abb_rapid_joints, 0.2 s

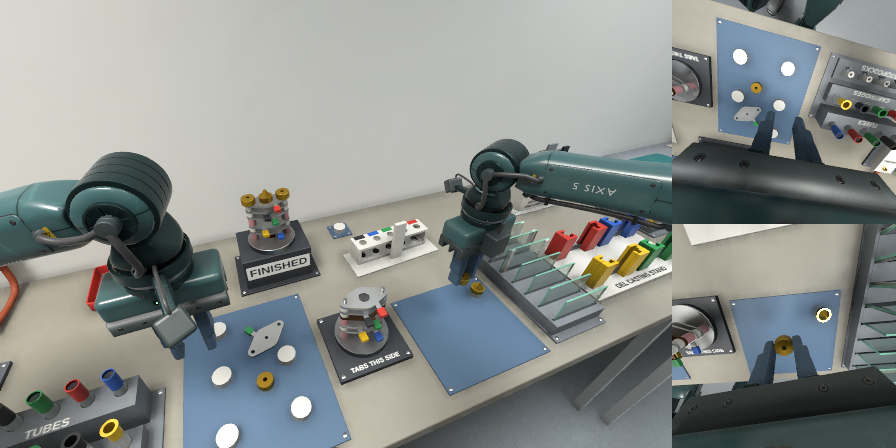R joints 94 43 -102 89 -86 81 -163, 508 -226 99, -1 1 -100, 47 -88 -1, 25. L joints 82 51 -75 130 -89 100 99, 339 172 157, 1 0 -100, -35 94 0, 26. Torso joints 367. Base. Head 0 37. Camera 116 -1 505, 80 0 -60, -1 -100 0
T_ROB_R: MoveAbsJ [94.4,42.9,-102.0,89.3,-85.7,81.2,-162.7], vmax, fine, tool0;
T_ROB_R: g_MoveTo 24.6;
T_ROB_L: MoveAbsJ [81.5,50.9,-74.8,130.1,-89.1,100.0,99.1], vmax, fine, tool0;
T_ROB_L: g_MoveTo 25.9;
Set_torso [367.1];
Set_base [0.0,0.0,0.0];
Set_head [-0.3,37.0];

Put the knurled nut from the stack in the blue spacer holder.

T_ROB_R: MoveAbsJ [89.9,42.2,-104.3,87.9,-89.3,75.8,-159.2], vmax, fine, tool0;
T_ROB_R: g_MoveTo 20.6;
Set_base [0.0,-0.2,0.0];
